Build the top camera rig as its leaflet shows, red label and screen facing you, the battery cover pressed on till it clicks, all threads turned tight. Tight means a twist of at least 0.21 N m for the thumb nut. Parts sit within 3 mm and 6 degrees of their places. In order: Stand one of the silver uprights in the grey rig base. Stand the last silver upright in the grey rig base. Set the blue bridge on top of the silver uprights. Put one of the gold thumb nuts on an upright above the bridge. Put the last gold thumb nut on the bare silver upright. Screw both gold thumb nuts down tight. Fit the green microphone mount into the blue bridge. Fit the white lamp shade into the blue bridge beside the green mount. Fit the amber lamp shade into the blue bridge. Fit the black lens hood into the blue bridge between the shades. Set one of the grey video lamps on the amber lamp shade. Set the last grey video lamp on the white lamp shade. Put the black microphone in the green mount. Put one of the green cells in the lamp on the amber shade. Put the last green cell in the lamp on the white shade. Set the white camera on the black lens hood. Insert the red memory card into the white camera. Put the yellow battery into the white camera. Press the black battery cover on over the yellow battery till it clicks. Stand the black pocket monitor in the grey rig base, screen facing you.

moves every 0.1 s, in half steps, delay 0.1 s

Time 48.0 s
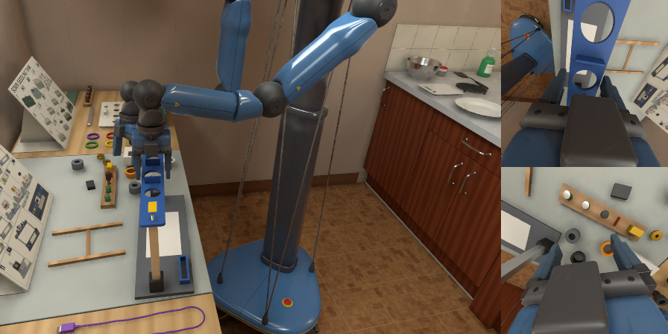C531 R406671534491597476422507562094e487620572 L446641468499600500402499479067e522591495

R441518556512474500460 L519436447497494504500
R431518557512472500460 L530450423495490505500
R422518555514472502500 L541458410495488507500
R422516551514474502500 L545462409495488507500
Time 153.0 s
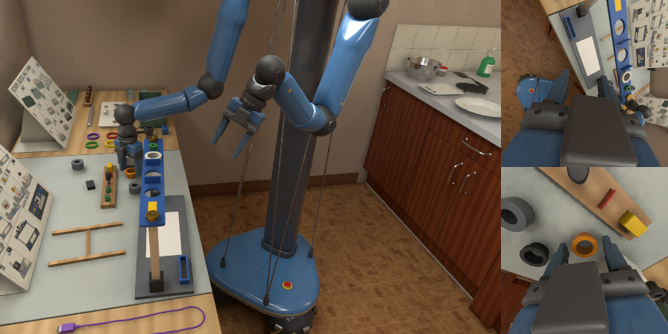C531 R404696553501600501412500547066e473618587 L493618470457588481412464531057e565615524

hold
R500500500500500500460
R500500500500500500490
R500500500498500500490
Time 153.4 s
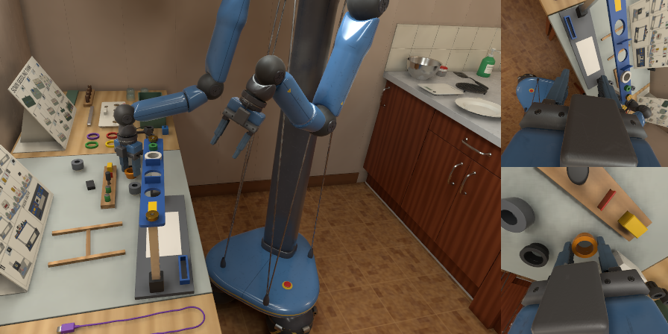C531 R404696552501600501412500547046e473618587 L493618470457588481412464531057e565615524

R500500500500500500490
hold
hold
hold
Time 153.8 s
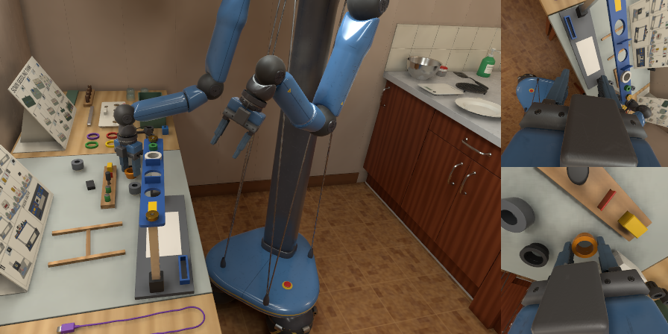C531 R404696552501600501412500547046e473618587 L493618469457588481412464531057e565615524

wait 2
R502470498
R501440490498498500500
R503428461
R508428434500496498500
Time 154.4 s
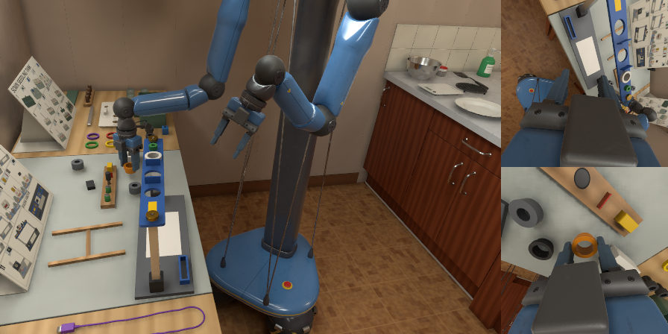C531 R405685549500600499411500547046e474618587 L493618470457588481412464531057e565615524

R507434414500494498500
R508444406499494496500
R512450404499496496500
R514452403500496498500
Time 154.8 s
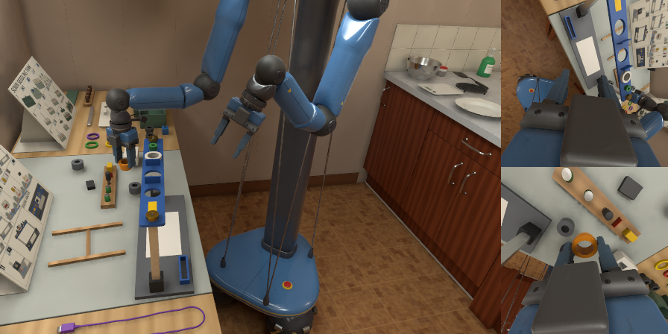C531 R407672529502600500410502543046e469615578 L493618469457588481412464531057e565615524

R518452405500496498500
R520448405500496500500
R520446407500496500500
R521444411500496500500
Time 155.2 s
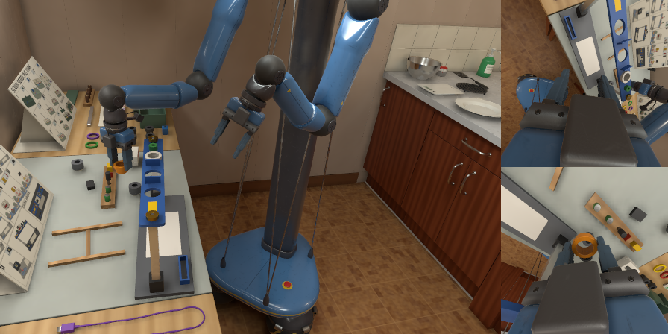C531 R410663510502600500409502541046e465611569 L493618470457588481412464531057e565615524

R521440413
R523438414500498500500
R527436416500498502500
R530434419500498502500
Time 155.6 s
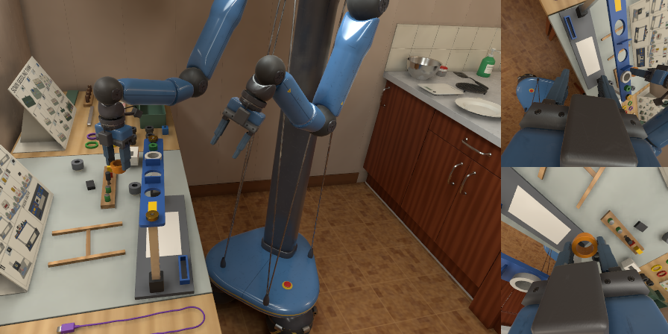C531 R416648489501600501408501539046e461602553 L493618469457588481412464531057e565615524

R534434421500498502500
R538434422500498502500
R543436424498498502500
R549438425
